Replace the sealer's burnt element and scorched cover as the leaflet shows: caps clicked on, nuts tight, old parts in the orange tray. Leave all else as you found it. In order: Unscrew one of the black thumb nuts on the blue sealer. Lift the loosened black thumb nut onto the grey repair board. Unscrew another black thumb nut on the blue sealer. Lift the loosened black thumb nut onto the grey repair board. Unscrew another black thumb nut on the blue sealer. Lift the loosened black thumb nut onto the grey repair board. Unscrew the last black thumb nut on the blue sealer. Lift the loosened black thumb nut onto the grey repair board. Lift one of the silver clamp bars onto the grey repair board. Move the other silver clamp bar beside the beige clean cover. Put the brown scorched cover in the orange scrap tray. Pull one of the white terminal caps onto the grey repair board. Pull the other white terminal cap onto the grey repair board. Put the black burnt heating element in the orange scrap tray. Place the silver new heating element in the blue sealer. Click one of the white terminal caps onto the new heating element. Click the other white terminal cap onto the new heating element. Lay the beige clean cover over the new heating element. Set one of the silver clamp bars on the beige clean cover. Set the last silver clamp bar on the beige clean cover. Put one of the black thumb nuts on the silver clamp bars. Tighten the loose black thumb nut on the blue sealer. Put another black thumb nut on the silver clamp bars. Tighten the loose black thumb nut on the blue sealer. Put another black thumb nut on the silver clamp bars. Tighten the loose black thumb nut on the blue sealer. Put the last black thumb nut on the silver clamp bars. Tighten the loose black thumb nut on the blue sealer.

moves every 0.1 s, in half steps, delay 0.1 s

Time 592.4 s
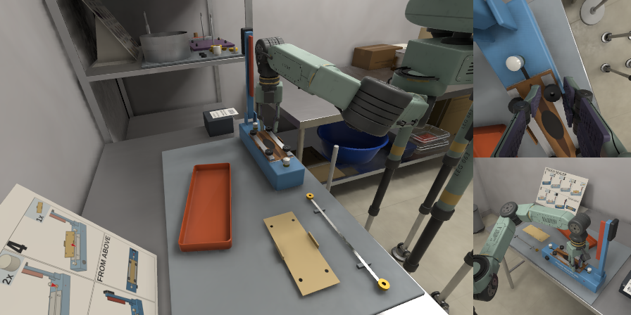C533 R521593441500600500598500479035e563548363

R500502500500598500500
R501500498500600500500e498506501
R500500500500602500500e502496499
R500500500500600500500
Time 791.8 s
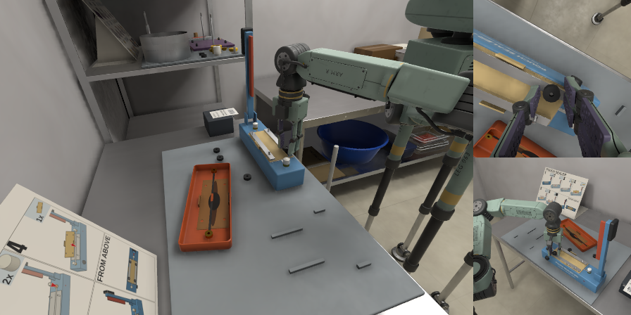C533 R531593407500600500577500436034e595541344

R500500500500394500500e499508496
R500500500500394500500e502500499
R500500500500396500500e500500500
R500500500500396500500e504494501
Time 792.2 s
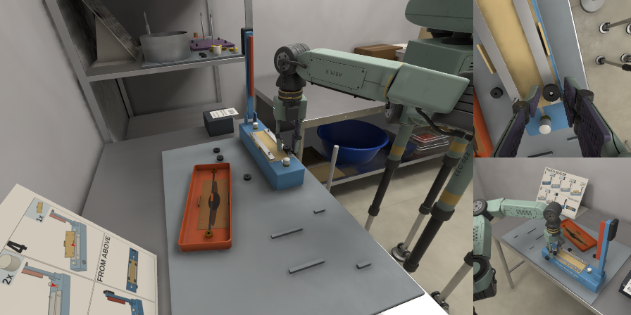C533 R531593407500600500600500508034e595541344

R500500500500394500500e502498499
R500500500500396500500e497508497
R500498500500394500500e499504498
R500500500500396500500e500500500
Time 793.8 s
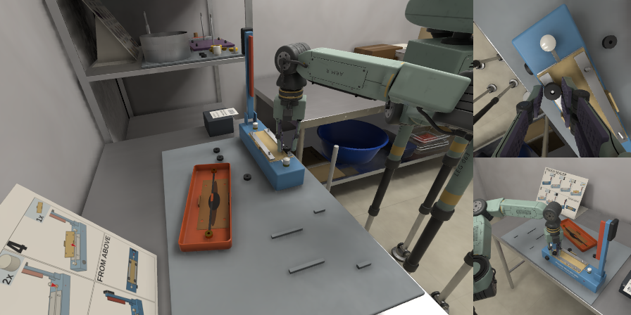C533 R531593407499600500403499526024e595542344

R502500499500604500500
R500500500500608500500e488528495
R500500500500606500500e494512500
R500500500500604500500e500500500
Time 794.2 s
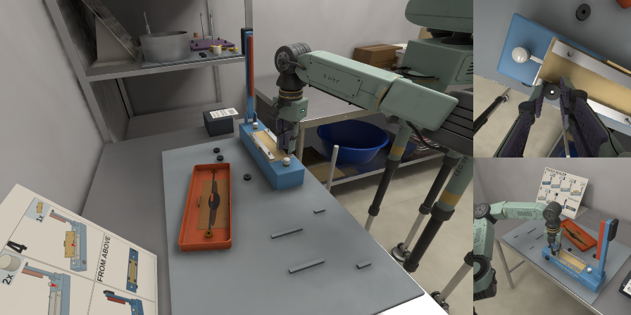C533 R531593407500600500449500586023e592550343

R500500500500604500500e500500500
R500500500500606500500e501496502
R501500502500604500500e498500501
R501498502500606500500e494508500
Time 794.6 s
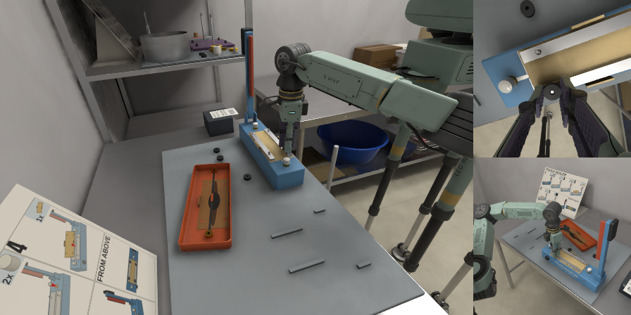C533 R531593407500600500514500599022e592549343

R501498502500606500500e496502501
R501498502500604500500e498502501
R501498502500608500500e501496502
R501498502500608500500e498500501
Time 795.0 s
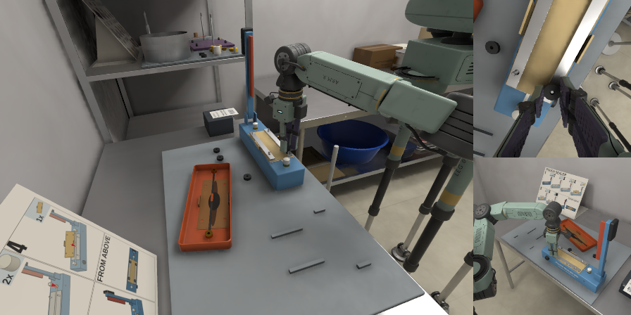C533 R531593407500600500579500561022e592550342

R501498502500606500500e501494502
R501498504500608500500e498500501
R503498503500606500500e499496502
R503498503500606500500e498500501
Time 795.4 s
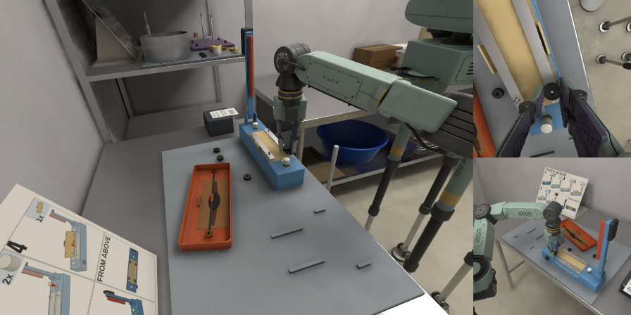C533 R531593407500600500599500487022e592550343

R503498503500606500500e502492501
R503498503500606500500e500500500
R503498503500606500500e500498500
R502498501500606500500e500500500
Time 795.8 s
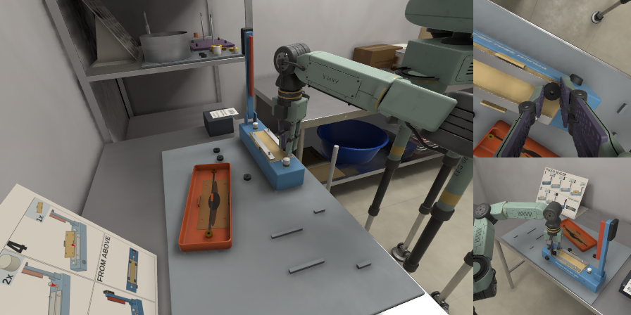C533 R531593407500600500561500421022e592550343

R502498501500608500500e502494501
R504496501500610500500
R504496501499608498500
R502498499499602498500
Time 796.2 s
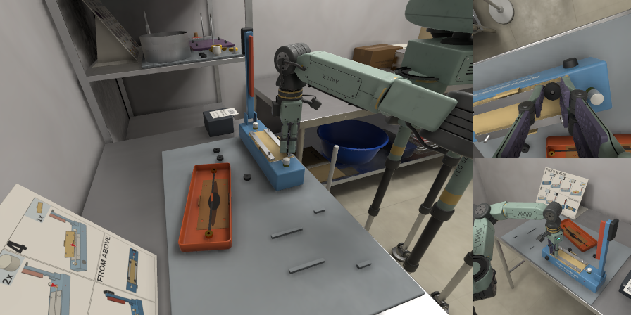C533 R531593407499600500490500401023e592550343

R502498499500566500500e491520498
R500498500500528500500
hold
hold
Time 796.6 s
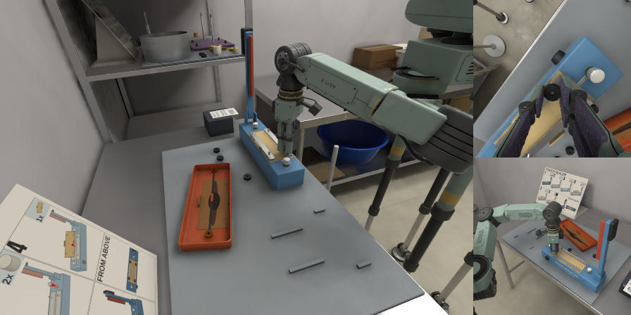C533 R531593407500600500445500417022e589555342

R501498502500502500514
R501496502
hold
hold
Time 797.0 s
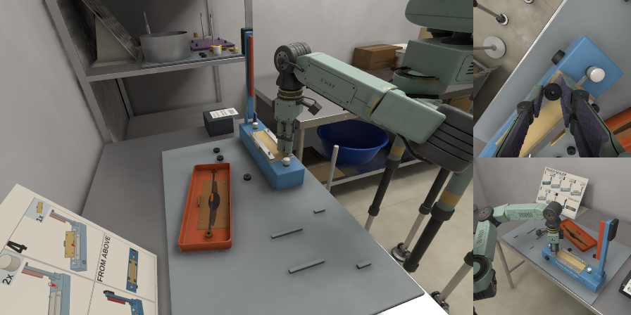C533 R531592407500600500444500417029e589555342

hold
hold
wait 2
R500488500500496500500
R498476499500488500500
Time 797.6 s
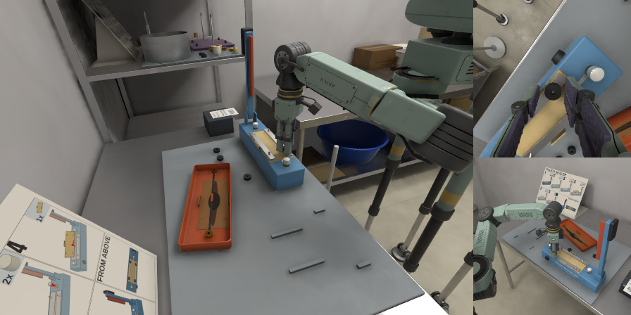C533 R531592407500600500444500417037e589555342

R491472496500466500500
R479476494500442500500
R463484488500420500500
R447492484500404500500
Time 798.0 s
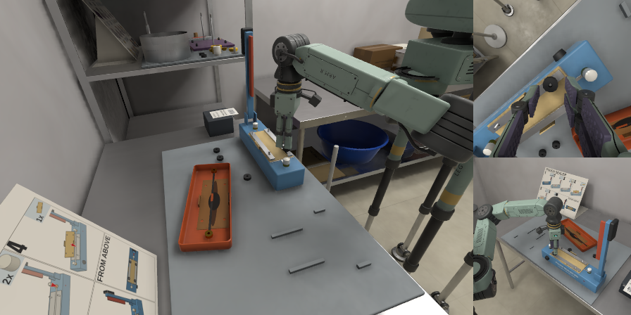C533 R529587407500600500466500406037e589550344

R439496482500400500500
R436498481498400501500
R435500477499396502500e484462525
R436502479499398502500e483466526
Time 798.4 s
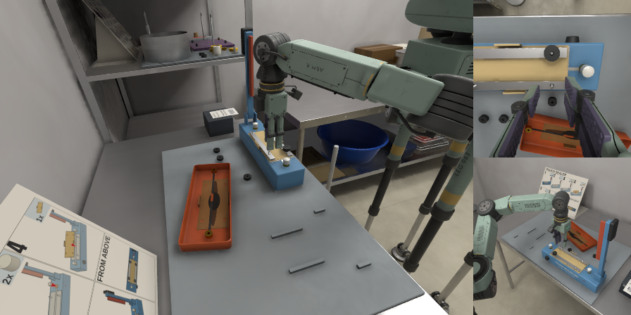C533 R515586402501600500546499411037e585540350

R440504480501400502500e470496519
R445510483501400502500e469508515
R457526488501396502500e479504512
R472538491498398501500e485512504
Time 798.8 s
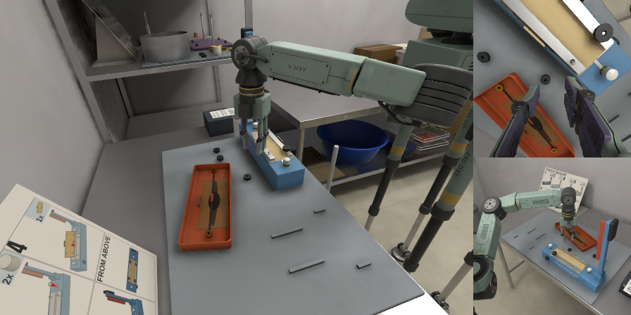C533 R504587399501600501591500458037e580540353

R486552496498400501500e490524495
R495562497498400501500e497522490
R500556500501414502500e504510493
R500546500501430502500
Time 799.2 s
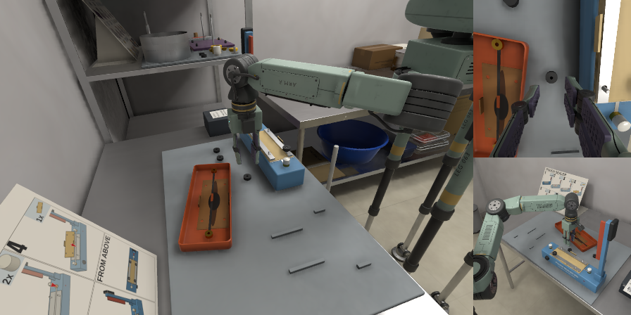C533 R500598397501600500595499530037e578543353

R500536500500454500500
R500528500500476500500
R502516499500490500500
R502504499
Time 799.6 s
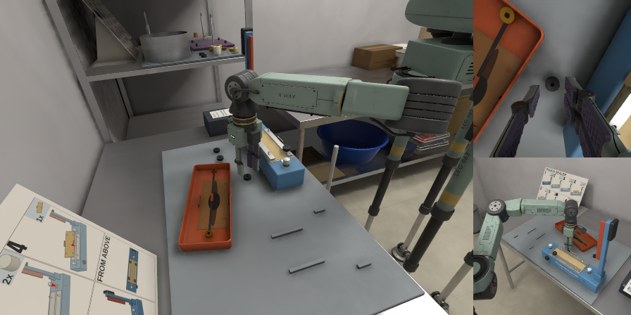C533 R500606397500600500578500563037e578544352

R500500500
hold
R500502500
R499512502
R499524502
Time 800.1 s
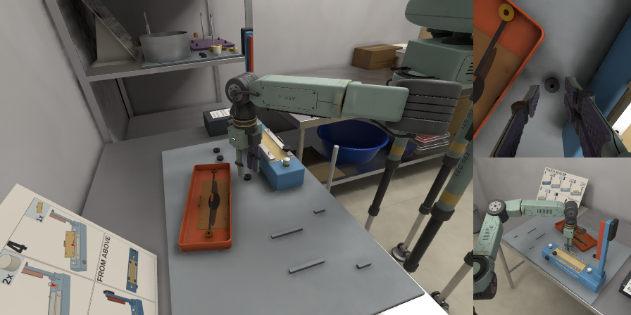C533 R500607397500600500577500564037e578545352

R499528502
R500526500
R500514500
hold
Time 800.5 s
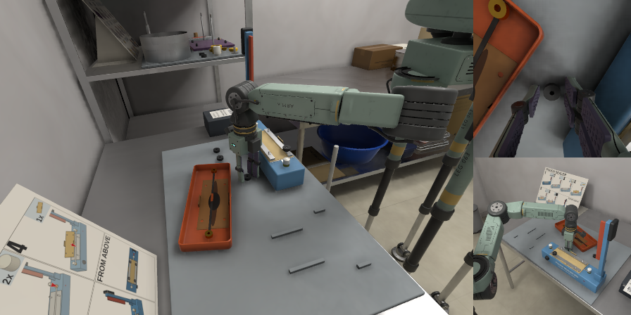C533 R500612398501600500577500564037e577547352

R500500500
R500500500501500502464
hold
hold
hold
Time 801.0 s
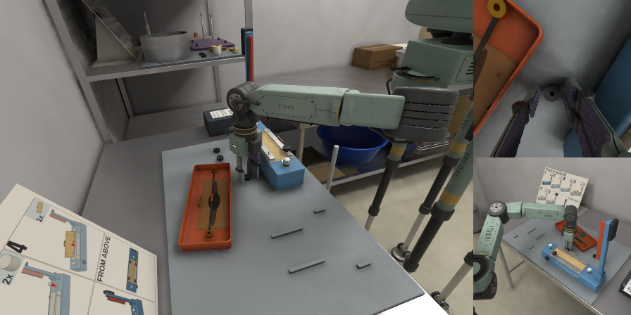C533 R500613398500600500577500564033e578547351

hold
hold
hold
hold
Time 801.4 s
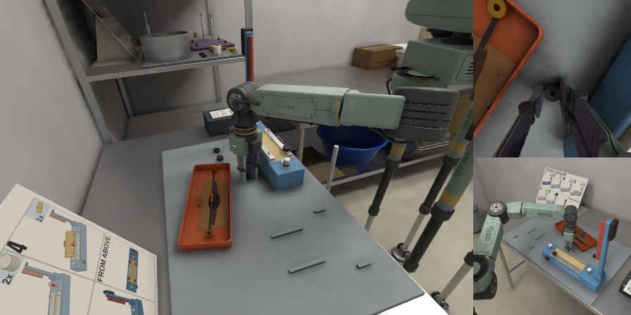C533 R500613398500600500577500564023e578547351

hold
hold
hold
hold
R500486500500488500500
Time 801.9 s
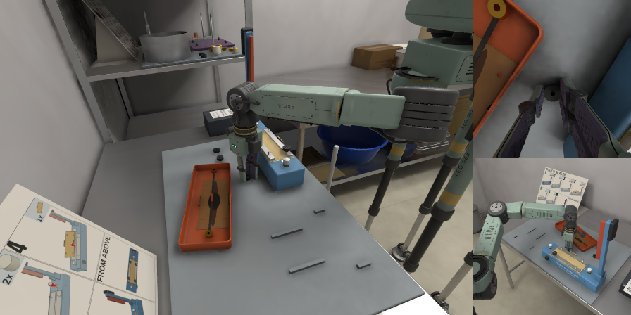C533 R500613398500600500577500564022e578547351

R500468500500472500500
R500458500500446500500e501494502
R502454499499420498500e501494502
R502456501499406498500e499498502
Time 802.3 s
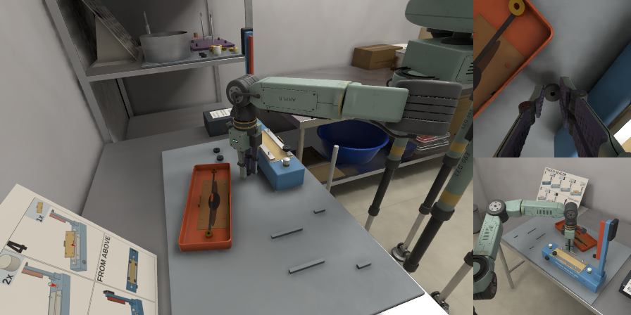C533 R500607398499600500562500579022e578545352

R505452503500400500500e503488503
R507456502500400500500e505488503
R509456502500396500500e505484503
R511460503500396500500e507482504
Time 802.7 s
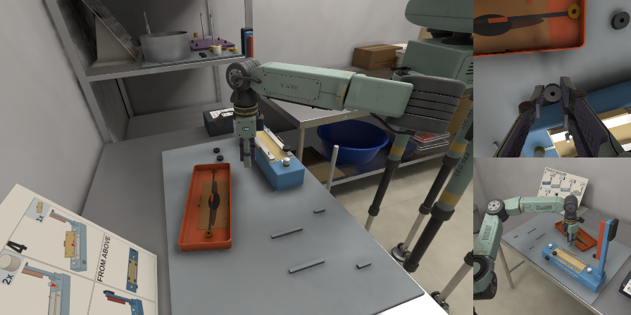C533 R501597398499600500495500600022e579543352

R514462504500398500500e507486502
R518468505502398499500e511482501
R523474508502400499500e512492497
R532482509499396498500e517490495
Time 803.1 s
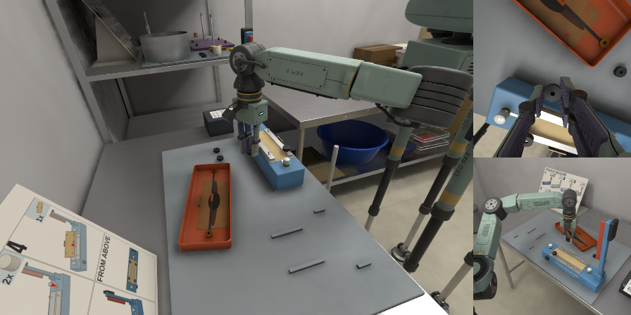C533 R504589399499600500428499570022e581540352

R539490514499398498500e518502489
R542496515500404500500e524494489
R541502513502408499500e529486492
R532504509502422499500e518498491
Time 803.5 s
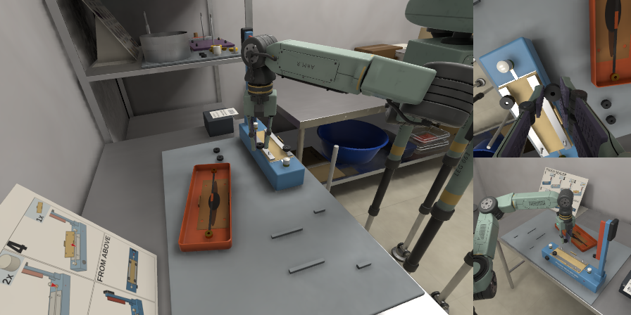C533 R512587402499600500400499503022e585538350

R523506508501442498500e507512490
R512512505501464498500
R504516501500482500500
R500512500
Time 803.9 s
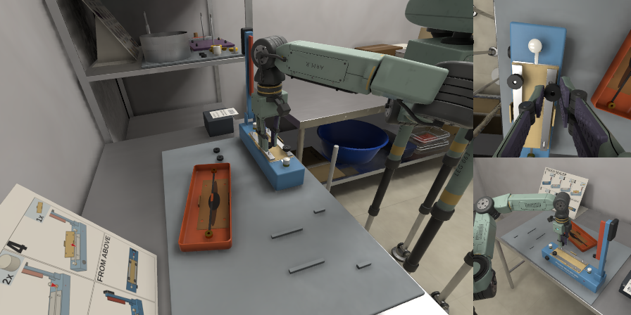C533 R517588403500600500409500460022e588539349

hold
hold
hold
R502500499
R504502499
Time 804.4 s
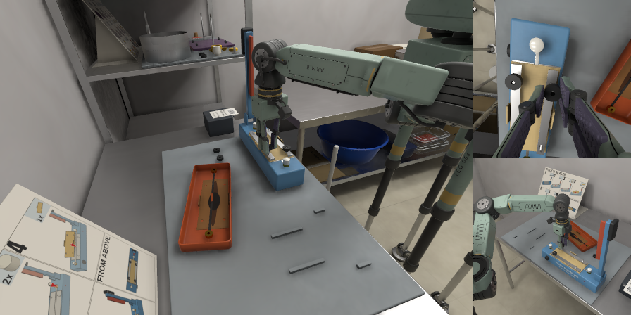C533 R517590403500600500410500457022e588539349

R504508499
R502514499
R500516500
R500516500
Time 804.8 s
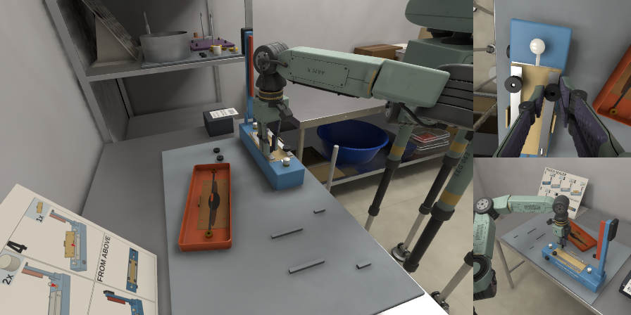C533 R517592403500600500410500457022e589540348

R500510500
hold
hold
R500504500499544498500
R500504500499590498500
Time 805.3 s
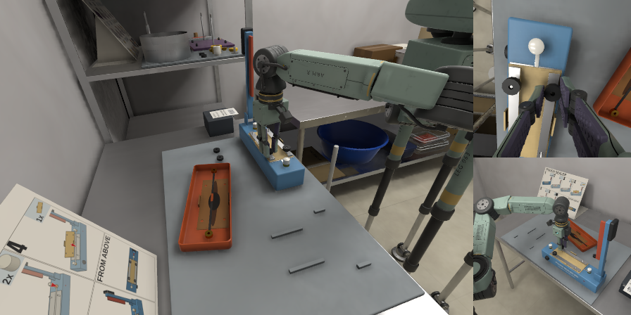C533 R517593403499600500410500457022e589540348

R500504500500608500500e485546490
R500504500500610500500
R500504500500612500500
R501504502500610500500e493516498
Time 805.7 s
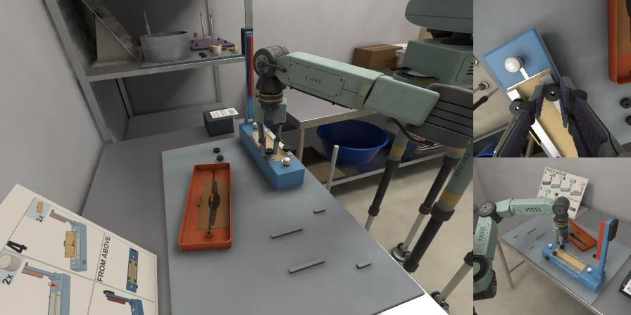C533 R517593403500600500404500527022e586548346

R501504502500612500500e496508499
R501504502500612500500e498506499
R501504502500612500500e501496502
R501504502500610500500
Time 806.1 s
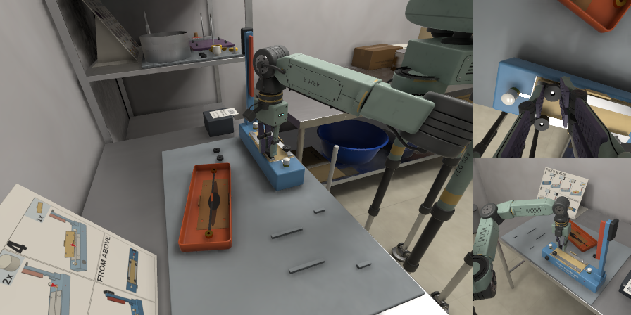C533 R517593403500600500453500588022e585550346

R501504502500612500500e498504501
R501504502499610498500e498498501
R501504502500610500500e498502501
R501504504500612500500e501494502
